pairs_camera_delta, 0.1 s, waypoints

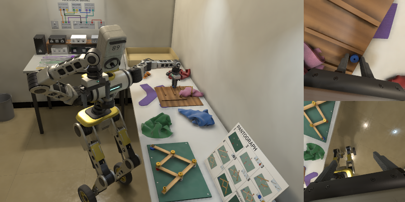R -250 -2 1118, -5 86 51, -70 33 -63, 110. L 195 -133 2166, -5 86 51, -36 -49 79, 33. Base. Camera 999, 5 -86 -51

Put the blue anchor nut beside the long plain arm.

L: position x=+0 y=+0 z=+0 grip=-33 | base forward=+0 left=+0 turn_left=+0.0
